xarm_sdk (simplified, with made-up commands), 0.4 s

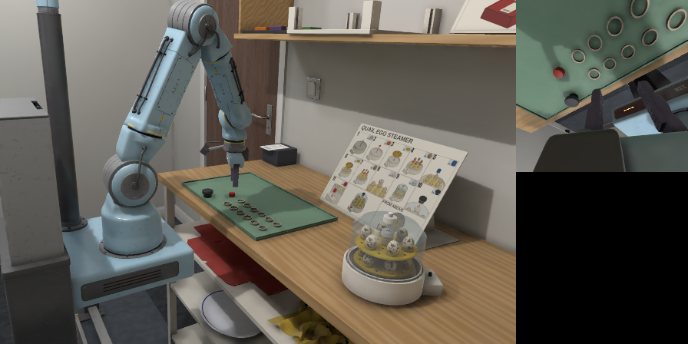R 411 101 108, 0 0 -100, -40 -92 0, 47. Base. Camera -208 -975 514, 53 80 -30, 84 -54 4
arm.set_servo_cartesian([410.9, 100.6, 108.3, 179.8, 0.2, -23.4])
arm.set_gripper_position(555)
base.move(0.0, 0.0, 0.0)

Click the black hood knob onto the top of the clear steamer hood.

arm.set_servo_cartesian([393.8, 199.1, 91.2, 179.9, 0.4, -21.2])
